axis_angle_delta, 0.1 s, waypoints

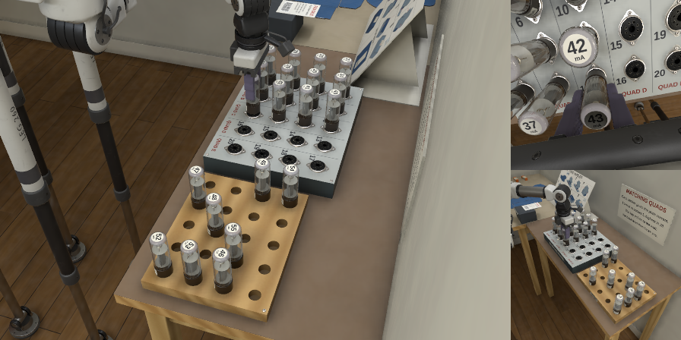R 569 114 109, 1 0 -100, -1 -100 0, 29. Base. Camera 879 -885 861, -21 69 -69, 96 28 -1

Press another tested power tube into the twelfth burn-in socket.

position: 0.0 0.0 0.1; gripper: 2.1
base: 0.0 0.0 0.0
